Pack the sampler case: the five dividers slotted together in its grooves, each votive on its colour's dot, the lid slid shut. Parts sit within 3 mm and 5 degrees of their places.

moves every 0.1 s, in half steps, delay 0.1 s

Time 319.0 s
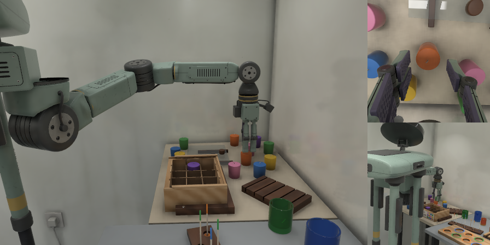C515 R558578460500600500498500600051e468516471

R500526500498500500481
R500514500
R500504500
hold
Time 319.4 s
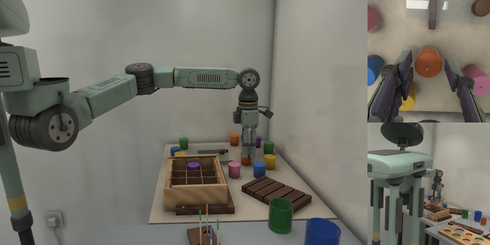C515 R558581460500600499498501600039e468517471

hold
hold
hold
R500500500502500500493
R500500500500500500504
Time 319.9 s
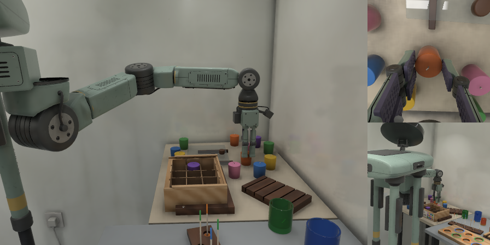C515 R558581460500600500498500600037e468517471

hold
hold
hold
hold
R500472500
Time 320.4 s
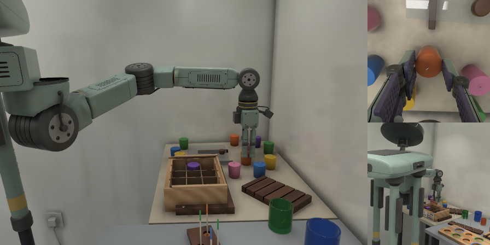C515 R558581460500600500498500600037e468517471

R500440500
R498418498
R496416497502498500500
R484436486500492500500
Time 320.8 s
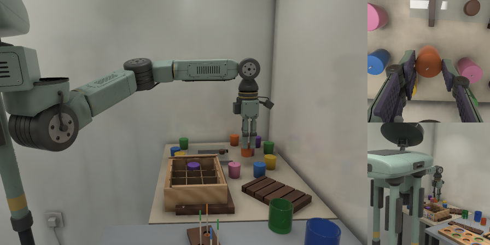C515 R557569459500600499498501600037e467510470

R466460472500482500500
R439482452500470500500
R414494433500458500500
R401498422498452502500e431490525
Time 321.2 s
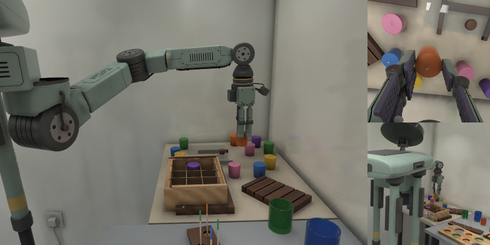C515 R548561452501600501482499598037e457504472

R394498417498448502500e433502525
R394498417498448502500e443514524
R399498421498450502500e446500515
R405498426496454503500e451492509
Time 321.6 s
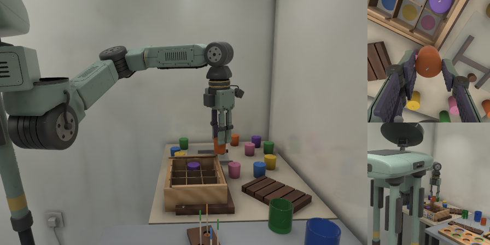C515 R523560433501600501444500583037e444504477

R419500436496460503500e467510510
R446506455498472502500e483522512
R471514476498484500500
R487510490
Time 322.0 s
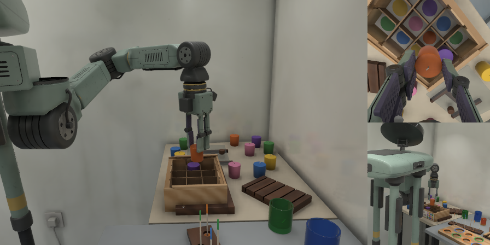C515 R511561424500600500428500569037e439506479

hold
R500500498
hold
R502504500
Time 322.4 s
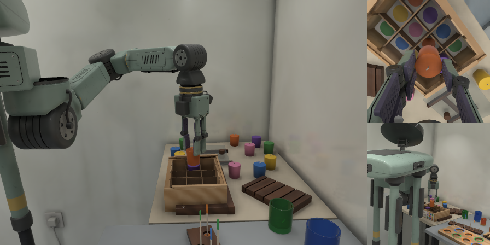C515 R510562423500600500427501568037e438506479

R502520500
R500538500
R500546500
R500546500
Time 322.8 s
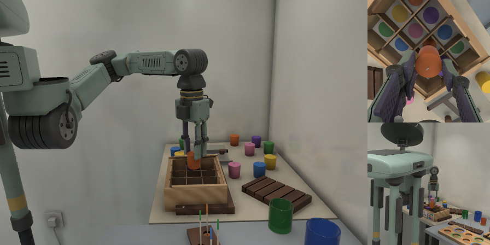C515 R510569423500600500427501568037e439508480

R500544500
R500540500
R500534500
R500526500
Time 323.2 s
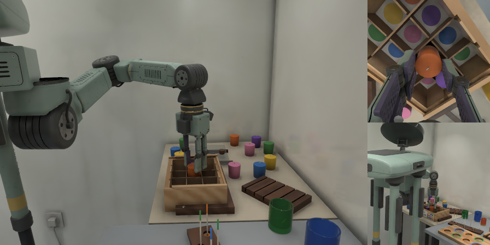C515 R510577423500600499427501568037e440512481

R500514500
hold
hold
R500500500
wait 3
R500500500500500500510
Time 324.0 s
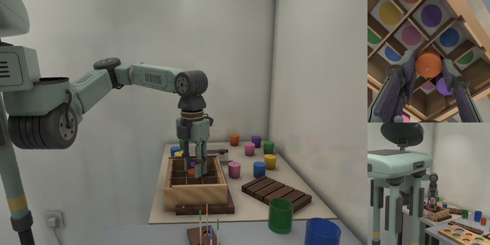C515 R510579423500600500427501568037e440513481

R500500500500500500507
hold
hold
R500492500
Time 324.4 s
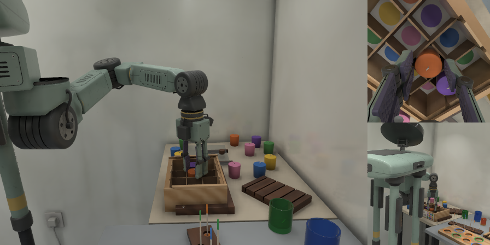C515 R510579423500600500427501568044e440513481

R500470500
R499452504500498502507
R496452513500496502500
R490468532500492500500
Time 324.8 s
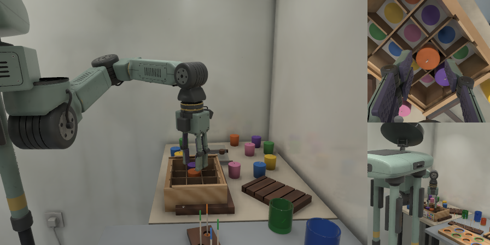C515 R510571424500600500426500567051e438509480

R482484561500482500500
R474496590500474500500
R466502609500470500500
R463504618500466500500
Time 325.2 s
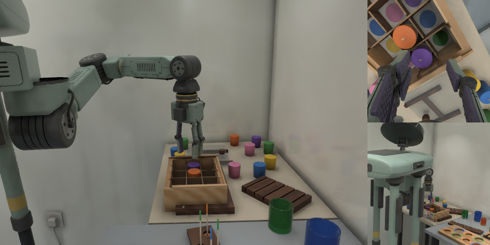C515 R505569442500600500416501554051e423509481

R463504618500466500500e423514498
R463506618502466502500e433516497
R466506611502468502500
R472504594502474500500
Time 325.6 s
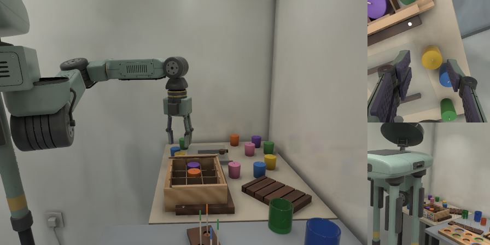C515 R498570466500600499405500532051e409512481

R479502569502480500500
R487500540502488500500
R496500519
hold
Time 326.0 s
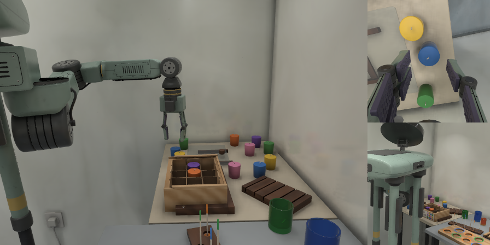C515 R495570477500600500402500522051e404513480

hold
R500500498
R500506498
R500520500
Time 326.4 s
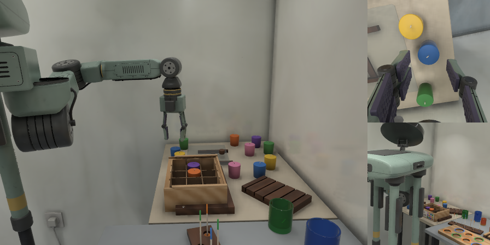C515 R495571476500600500403500522051e404513480

R502534500
R500538498
R500534498
R500530500
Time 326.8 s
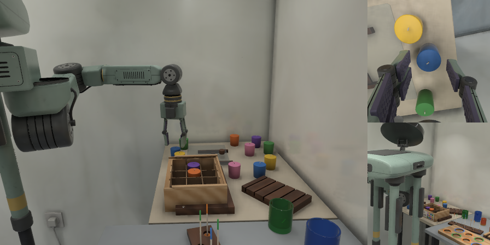C515 R495578476500600500403500522051e404516481

R500522500500500500481
R500510500
hold
hold
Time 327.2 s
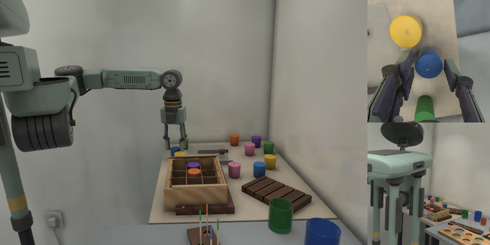C515 R495581476500600500403500523038e404518481

hold
hold
R500500500500500500493
R500500500500500500504
